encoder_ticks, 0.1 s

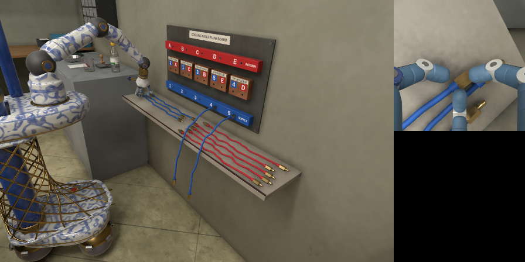R joints -19 60 -11 77 -136 -44 140, 622 211 776, 6 36 -93, 92 34 19, 25, tips 0 -20 133, 18 10 133, -17 10 132. Torso joints 514. Base. Camera -50 -1236 1314, 56 69 -46, 79 -61 4
1833,2726,1927,2919,496,1547,3639,25,0,-20,133,18,10,133,-17,10,132,514,0,0,2048

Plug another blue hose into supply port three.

1841,2709,1945,2962,511,1568,3603,25,0,-21,133,18,10,133,-18,11,132,514,0,0,2048
